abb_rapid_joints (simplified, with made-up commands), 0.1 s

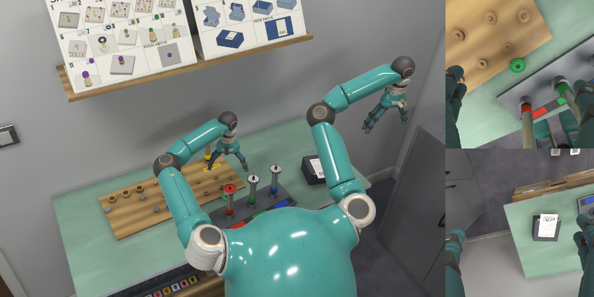R joints 133 23 79 88 61 115 -4, 341 -490 405, 0 0 -100, 0 100 0, 126, tips 0 -75 146, 12 74 147, -12 74 147. L joints 107 38 -71 79 -85 94 -49, 530 36 157, 0 0 -100, -39 -92 0, 126, tips 0 74 146, 12 -73 147, -12 -73 147. Torso joints 451. Base. Camera -671 374 1376, 72 -19 -67, -26 -96 -1
T_ROB_R: MoveAbsJ [133.4,22.8,78.5,88.4,60.9,114.7,-4.5], v10, fine, tool0;
T_ROB_R: g_MoveTo 126.1;
T_ROB_R: Set_thumb [0.0,-74.9,145.6];
T_ROB_R: Set_index [11.5,73.6,146.7];
T_ROB_R: Set_middle [-11.5,73.6,146.7];
T_ROB_L: MoveAbsJ [106.6,37.9,-71.3,78.7,-85.0,94.1,-49.2], v10, fine, tool0;
T_ROB_L: g_MoveTo 126.1;
T_ROB_L: Set_thumb [0.0,74.0,145.8];
T_ROB_L: Set_index [11.5,-72.9,146.8];
T_ROB_L: Set_middle [-11.5,-72.8,146.9];
Set_torso [450.6];
Set_base [0.0,0.0,0.0];

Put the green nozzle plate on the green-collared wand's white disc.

T_ROB_L: MoveAbsJ [105.4,39.5,-72.0,83.2,-87.2,92.1,-44.4], v200, fine, tool0;
T_ROB_L: g_MoveTo 107.6;
T_ROB_L: Set_thumb [0.0,61.6,145.9];
T_ROB_L: Set_index [11.5,-61.2,146.9];
T_ROB_L: Set_middle [-11.5,-61.4,147.1];
